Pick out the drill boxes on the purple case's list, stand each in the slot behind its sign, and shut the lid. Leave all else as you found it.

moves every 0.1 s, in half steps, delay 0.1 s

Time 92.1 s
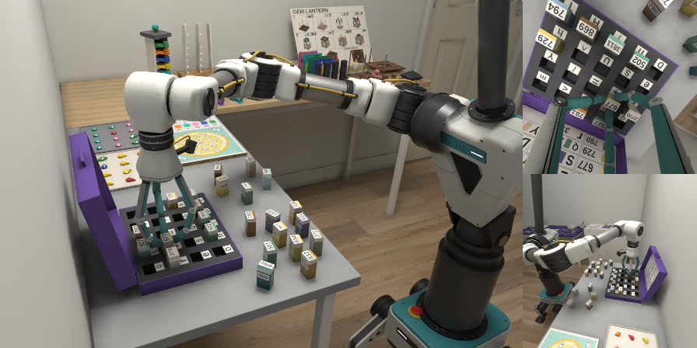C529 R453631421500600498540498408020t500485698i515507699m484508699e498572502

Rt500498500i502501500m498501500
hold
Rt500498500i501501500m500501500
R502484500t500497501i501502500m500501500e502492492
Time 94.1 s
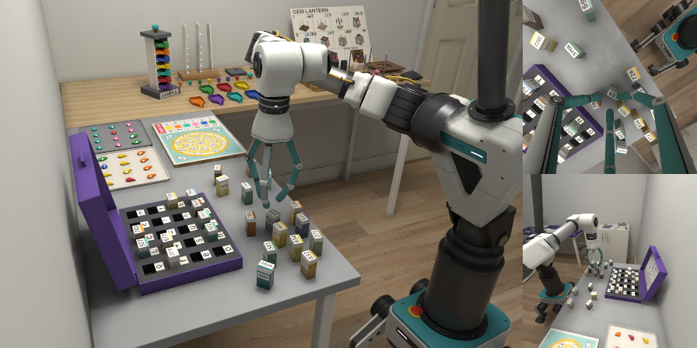C529 R505623446499600499572500431030t500479699i518510699m481511699e504567536

hold
hold
hold
hold
hold
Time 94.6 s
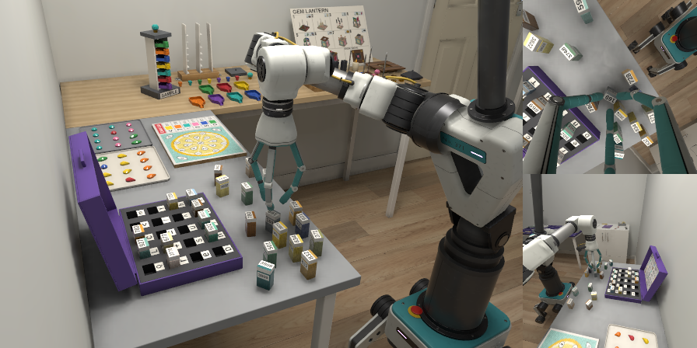C529 R506624447500600500573500431030t500479699i518510699m481511699e504568537

hold
R502498498
R500500498
hold
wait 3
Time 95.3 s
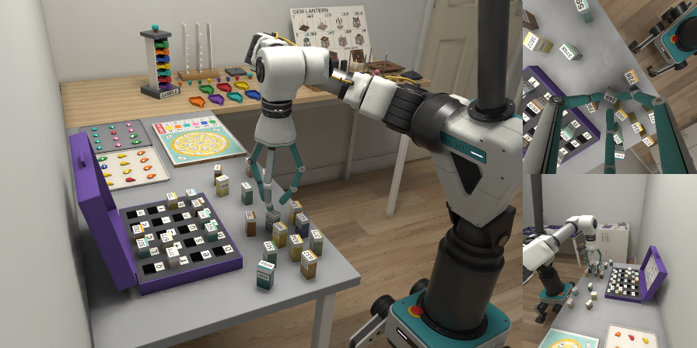C529 R506625446500600500573500431030t500479699i518510699m481511699e504568537

R504518501
R504538501e498518508
R504546501e498520508
R502538498t500502500i498499500m501499500
R504522499t500504500i496498500m503498500
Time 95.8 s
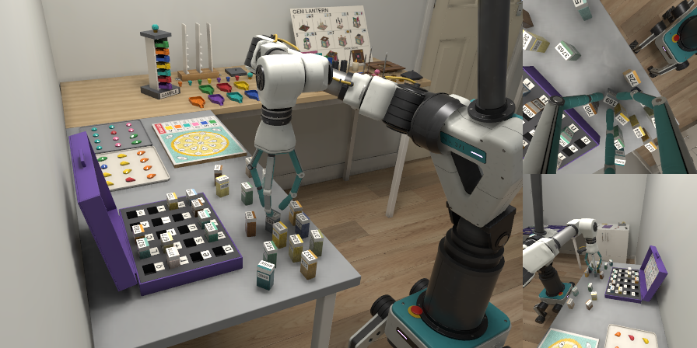C529 R506630447500600500573500431030t500479699i518510699m481511699e504570537

R502510498t500504500
Rt500504500i496498500m503498500
Rt500503500m504498500
Rt500501500i499499500m501500500
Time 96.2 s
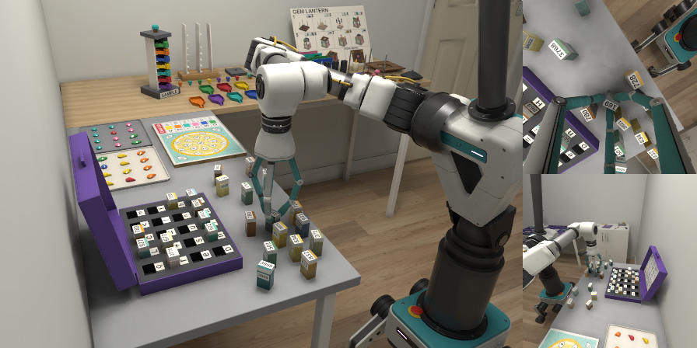C529 R506633447500600500573500431022t500484699i515508700m484509699e504571538

R502492500t500504499i493496498m506497498
R502466500t500508497i488493495m511494496
R500434498t500510496i486493494m513493495
R485404493500506500500m513493495
R464394488502512500500
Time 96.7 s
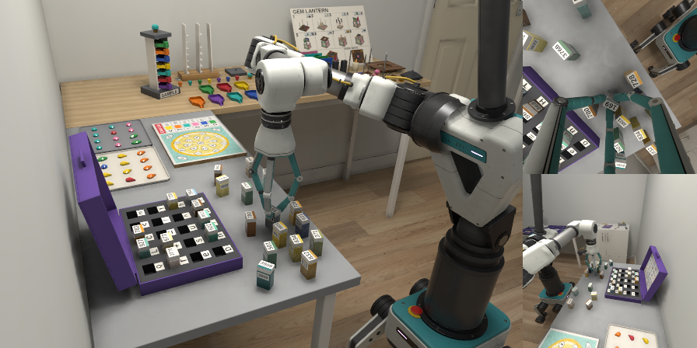C529 R506629447500600500573500431018t500486698i513507699m485508699e504570537

R426418481502518500500t500507498e500468471
R397452473502522500500e494482462
R376482466500524500500
R366494464500526500500
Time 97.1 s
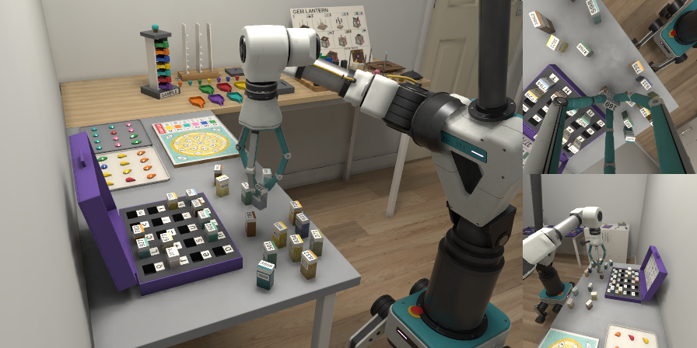C529 R496615444500600500566500425018t500486698i513507699m485508699e504563533

R364498464500526502500
R366498464500526502500e485506432
R366500464499526504500e487504424
R368500465500526502500e491502416
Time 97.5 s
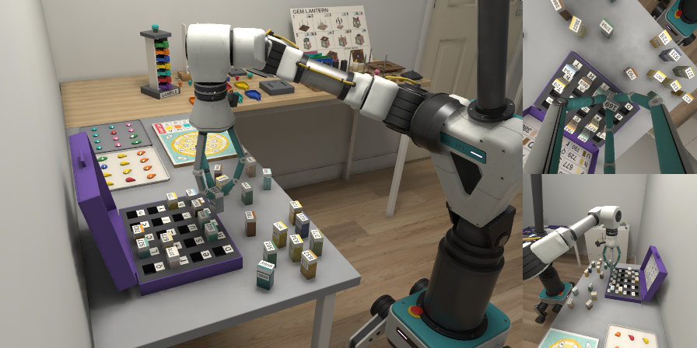C529 R470614437501600500553499415018t500486698i513507699m485508699e501564519

R380500469499522504500i487494496m514494495e491504414
R399500473501520504500e495504417
R434506482
R469510492
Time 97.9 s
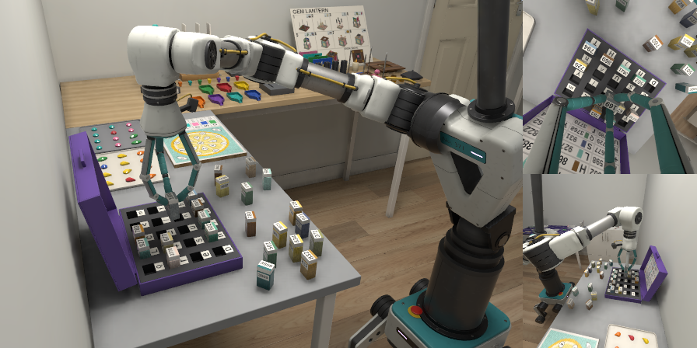C529 R452615433501600500543499410018t500486698i513507699m485508699e500564509

R492510498500502502500
hold
R504500499
hold
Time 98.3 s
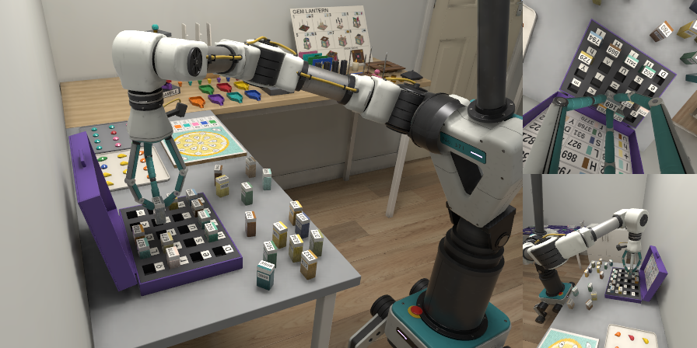C529 R448617432500600500540500408018t500486698i513507699m485508699e500565506

hold
hold
R502516500496500499500i486495495m514494495
R502534500493500496500
